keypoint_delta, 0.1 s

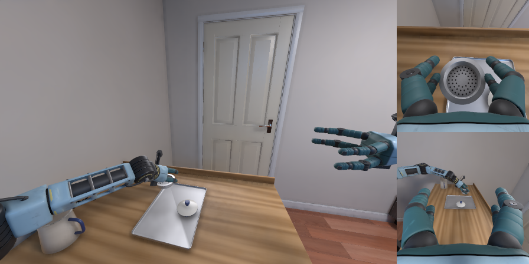R 340 140 337, -94 7 32, 32 -11 94, 112, tips 19 -66 131, 19 66 131, -19 66 131, -19 -66 131. L -153 386 569, 15 62 77, 98 0 -19, 81, tips 19 48 131, 19 -49 131, -19 -52 130, -19 50 130. Base. Head 2 17. Camera 501, 0 29 96, 100 0 0

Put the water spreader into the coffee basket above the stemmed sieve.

R500500500500500501500500500 L498497499495500500504500498t500500500i500500500m500516501r500483501 B500500500
